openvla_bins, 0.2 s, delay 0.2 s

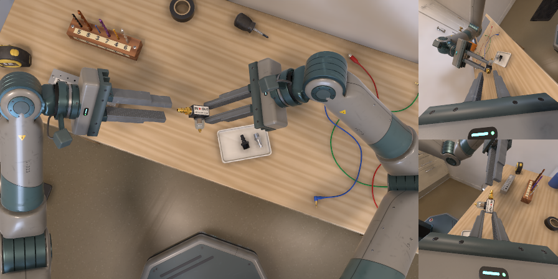R 5 -57 871, -76 19 62, -7 -97 22, 21. L -95 -60 823, 88 5 47, -37 68 63, 30. Camera 1836, 1 -15 -99

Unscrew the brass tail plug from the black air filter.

128 128 128 128 128 128 0 140 128 134 129 128 126 59
